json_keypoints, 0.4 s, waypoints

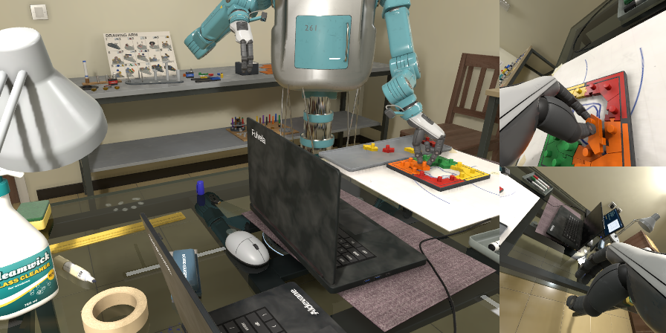R 439 -230 290, 0 0 -100, 97 26 0, 31, tips 15 24 124, 24 70 125, 6 70 125. L 533 318 44, -1 0 -100, -32 -95 0, 2, tips 15 -34 125, 16 -57 126, 7 -44 71. Base. Camera 1711 6 469, -91 -16 -37, -17 99 -1
{"right": {"points": [438.9, -229.4, 409.5, 414.0, -236.1, 289.6, 463.8, -222.9, 289.5], "thumb": [15.2, 23.8, 124.0], "index": [23.6, 70.3, 124.9], "middle": [6.1, 70.3, 125.0]}, "left": {"points": [533.9, 317.7, 164.2, 529.9, 307.5, 44.2, 536.7, 327.9, 44.2], "thumb": [14.8, -33.9, 124.7], "index": [16.1, -57.4, 125.7], "middle": [6.7, -43.6, 70.7]}, "base": [0.0, 0.0, 0.000]}

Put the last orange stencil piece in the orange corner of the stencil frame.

{"right": {"points": [438.9, -229.6, 409.7, 413.9, -235.8, 289.8, 463.6, -223.4, 289.7], "thumb": [15.3, 23.6, 123.9], "index": [23.6, 70.4, 124.9], "middle": [6.1, 70.3, 124.9]}, "left": {"points": [533.0, 319.5, 160.5, 529.8, 308.0, 40.7, 536.0, 327.0, 40.4], "thumb": [15.8, -37.5, 124.2], "index": [16.6, -54.1, 124.7], "middle": [6.7, -43.5, 70.5]}, "base": [-0.2, -0.4, 0.000]}
